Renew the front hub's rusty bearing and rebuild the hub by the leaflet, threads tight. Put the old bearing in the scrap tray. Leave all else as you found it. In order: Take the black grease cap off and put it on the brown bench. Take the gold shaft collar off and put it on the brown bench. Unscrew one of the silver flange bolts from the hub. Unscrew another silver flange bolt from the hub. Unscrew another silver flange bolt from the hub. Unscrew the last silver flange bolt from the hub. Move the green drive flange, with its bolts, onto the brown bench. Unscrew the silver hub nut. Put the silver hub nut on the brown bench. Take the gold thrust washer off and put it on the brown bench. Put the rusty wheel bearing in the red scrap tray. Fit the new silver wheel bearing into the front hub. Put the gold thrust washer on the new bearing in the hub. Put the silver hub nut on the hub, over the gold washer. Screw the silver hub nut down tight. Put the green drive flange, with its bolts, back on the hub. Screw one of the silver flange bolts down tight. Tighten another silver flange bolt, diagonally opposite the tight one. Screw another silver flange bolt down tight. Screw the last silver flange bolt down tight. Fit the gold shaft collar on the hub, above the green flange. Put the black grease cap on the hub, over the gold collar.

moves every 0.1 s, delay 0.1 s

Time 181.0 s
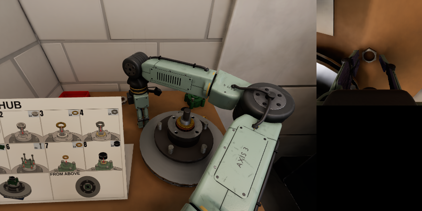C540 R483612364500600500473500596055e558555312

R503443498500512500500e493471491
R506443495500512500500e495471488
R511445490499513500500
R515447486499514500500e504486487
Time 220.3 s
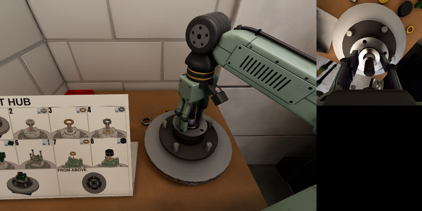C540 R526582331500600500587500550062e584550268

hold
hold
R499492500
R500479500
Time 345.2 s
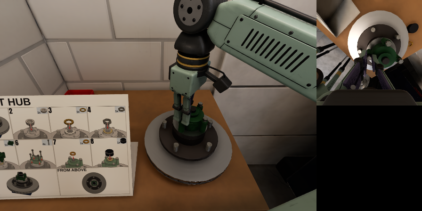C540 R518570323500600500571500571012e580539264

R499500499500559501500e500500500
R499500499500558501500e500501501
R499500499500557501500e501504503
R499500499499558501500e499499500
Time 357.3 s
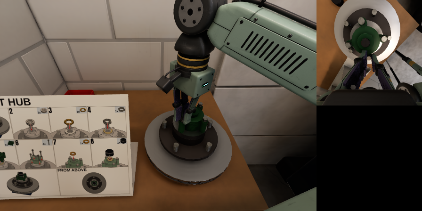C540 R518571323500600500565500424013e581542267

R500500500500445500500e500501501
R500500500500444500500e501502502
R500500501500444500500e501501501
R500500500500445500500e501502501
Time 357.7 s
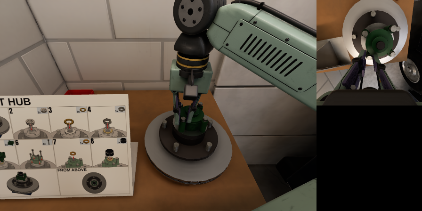C540 R518571323500600500600500494019e581545269

R500500500500444500500e500501500
R500500500500445500500e500499499
R500500500500445500500e500500500
R500500500500443500500e500499499
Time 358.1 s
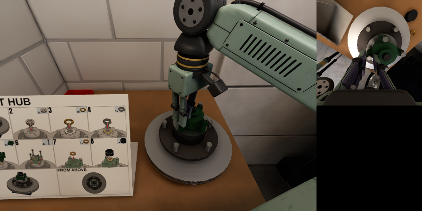C540 R518571323500600500574500568019e581545269

R500500500500444500500e499497497
R500500500500444500500e500500500
R500500500500445500500e500501501
R500500500500444500500e501502502
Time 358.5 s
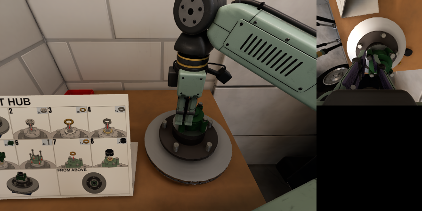C540 R518571323500600500501500600019e581544269

R500500500500447500488e500499499
R500500500500461500500e500500500
R500500500500481500500
R500500500500510500500
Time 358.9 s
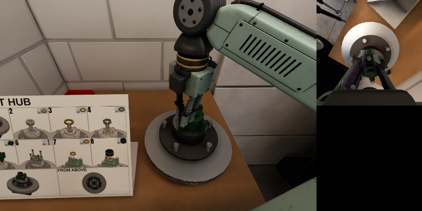C540 R518571323500600500435500576015e581545269

R500500499500535500500e495479481
R500500499500548500500e496482483
R500500499500550500500e498493493
R500500499500550500500e499497497
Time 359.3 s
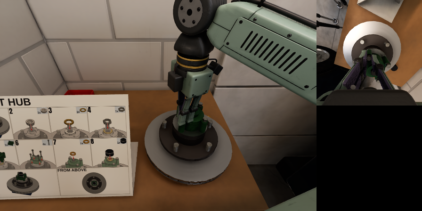C540 R518571323500600500467500594012e580540265

R500500499500551500500e500501500
R500500499499552500500e501502501
R500500499499551500500e501502502
R500500499500550500500e501501501
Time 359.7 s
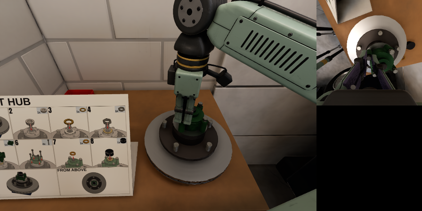C540 R518571323500600500538500593012e580539265

R499500499500548500500e499497497
R499500499500530501500
R499500499499513501500
hold
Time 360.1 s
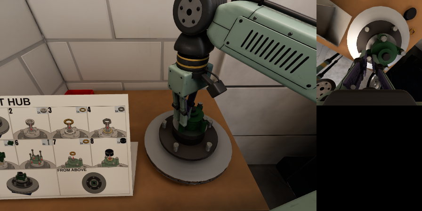C540 R518571323500600500584500555012e579539264

hold
R499499499500523500500e502504504
R499499499500542500500e502504504
R499500499500534500500
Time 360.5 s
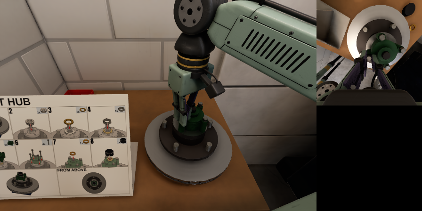C540 R518571323500600500591500542011e580539264

hold
hold
hold
R499500500500524501500e500502502
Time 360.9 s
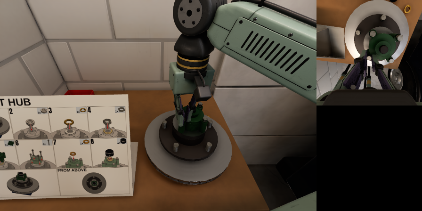C540 R518571323500600500599499514011e579539264

R499500500500544501500e501504503
R499500500500535501500e501504503
R499500500499514500500
hold
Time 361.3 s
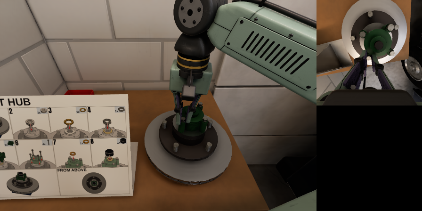C540 R518571323500600500597500475012e580540264

hold
R498500500500500501510
R498500500500500501507
hold
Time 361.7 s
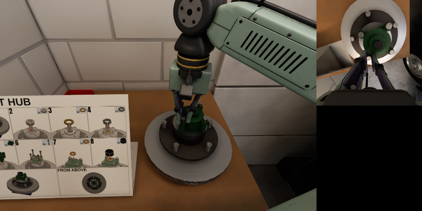C540 R518571323500600500596500472012e580540265

R500500500
R501498500
R501487501
R503478503501502500500
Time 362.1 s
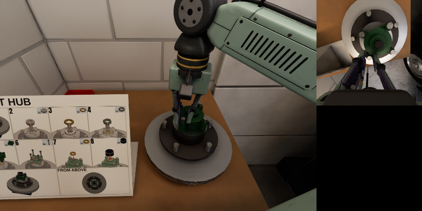C540 R518571323500600500596500472019e580540265

R511482511500506499500e498498506
R521492521500511499500
R528498530500514500500
R530500531500515500500
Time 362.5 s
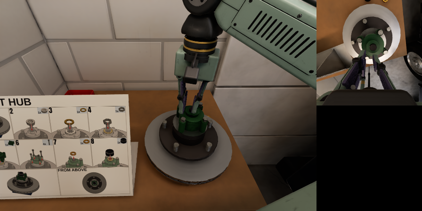C540 R522564328500600500593500464019e579539267

R524504525500513500500
R517510517500509499500
R508514509501505499500
R503515503
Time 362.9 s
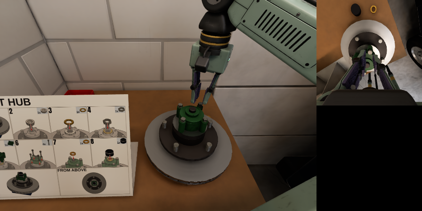C540 R532566338500600499585500448019e579539269

R500511500
hold
R500500500
R500499500500500500488
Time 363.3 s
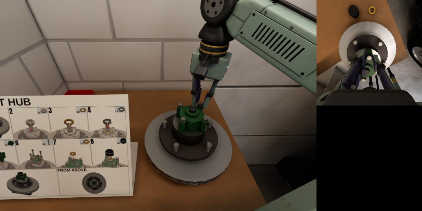C540 R533570339500600500584500446019e580541269

hold
hold
hold
hold
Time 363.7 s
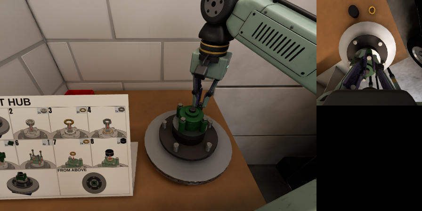C540 R533570339500600500584500446013e580541269

hold
R500500500500503500500
R500500500500518500500
R500500500500536500500e497492495
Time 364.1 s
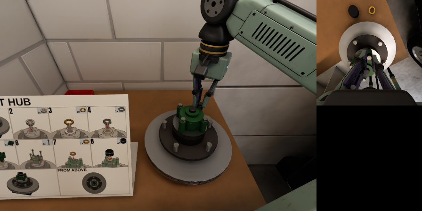C540 R533570339500600500584500445012e580541268

R500500500500545500500e499496497
R500500500500546500500e500499499
R500500500500546500500e501503501
R500500500500546500500e501502500
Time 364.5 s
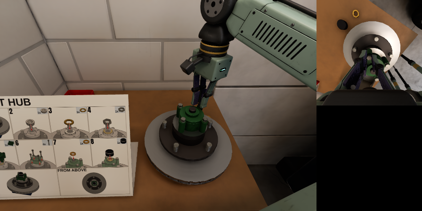C540 R533570339500600500540500408012e579539267

R500500500500546500500e500500500
R500500500500545500500e499497497
R500500500500546500500e499497498
R500500500500544500500e500500500
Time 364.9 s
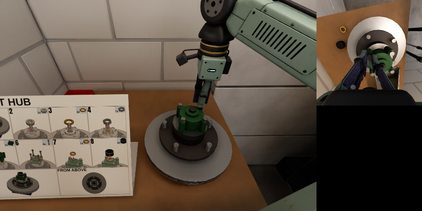C540 R533570339500600500475500403012e579539267

R500500500500527500500
hold
hold
hold
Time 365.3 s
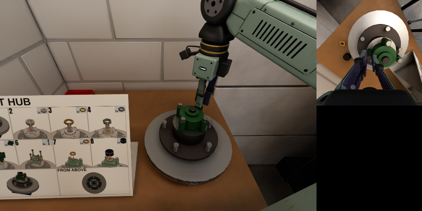C540 R533570339500600500438500422012e579538267

R500500499500479500510
R500500499500457500507e504511507
R500500500500447500500e504513509
R500500500500448500500e502508506
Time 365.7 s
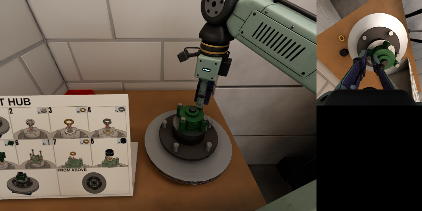C540 R533570339500600500463500407019e580541268

R500500500500448500500e502508506
R500500500500449500487e500500501
R500500500500463500500e499498500
R500500500500482500500
